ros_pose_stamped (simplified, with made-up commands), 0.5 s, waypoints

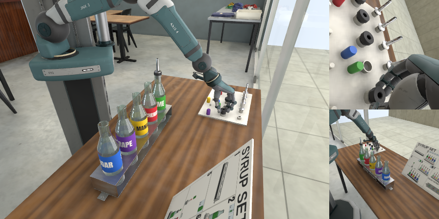R 280 648 40, 25 -3 -97, -1 100 -3, 22, tips 15 28 124, 24 66 126, 6 64 125. Base. Camera 935 236 506, -82 18 -54, 22 97 -1
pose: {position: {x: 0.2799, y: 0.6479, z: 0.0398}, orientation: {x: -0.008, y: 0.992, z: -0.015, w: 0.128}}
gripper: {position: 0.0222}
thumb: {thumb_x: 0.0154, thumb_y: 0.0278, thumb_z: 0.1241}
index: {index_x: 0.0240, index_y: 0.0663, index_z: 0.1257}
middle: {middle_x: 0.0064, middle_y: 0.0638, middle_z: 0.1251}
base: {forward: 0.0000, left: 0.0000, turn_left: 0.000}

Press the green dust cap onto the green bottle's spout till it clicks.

pose: {position: {x: 0.2801, y: 0.6480, z: 0.0378}, orientation: {x: -0.008, y: 0.992, z: -0.015, w: 0.129}}
gripper: {position: 0.0083}
thumb: {thumb_x: 0.0154, thumb_y: 0.0288, thumb_z: 0.1241}
index: {index_x: 0.0240, index_y: 0.0653, index_z: 0.1257}
middle: {middle_x: 0.0064, middle_y: 0.0628, middle_z: 0.1251}
base: {forward: 0.0002, left: 0.0000, turn_left: 0.000}
